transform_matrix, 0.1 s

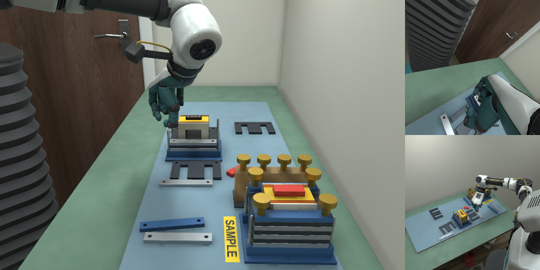R 302 -527 134, -5 1 -100, 17 99 0, 15, tips 17 25 106, 17 68 108, 6 44 74, -10 40 66, -21 39 60. Base. Camera -43 -1069 398, 58 70 -41, 76 -64 -1
matrix: -0.984 0.170 -0.052 0.302 0.170 0.985 0.012 -0.527 0.053 0.003 -0.999 0.134; gripper: 0.015; thumb: 0.017 0.025 0.106; index: 0.017 0.068 0.108; middle: 0.006 0.044 0.074; ring: -0.010 0.040 0.066; little: -0.021 0.039 0.060
base: 0.000 0.000 0.000

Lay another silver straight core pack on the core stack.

matrix: -0.984 0.170 -0.053 0.302 0.170 0.985 0.012 -0.527 0.055 0.002 -0.999 0.133; gripper: 0.016; thumb: 0.017 0.025 0.107; index: 0.017 0.069 0.108
base: 0.016 0.023 -0.095
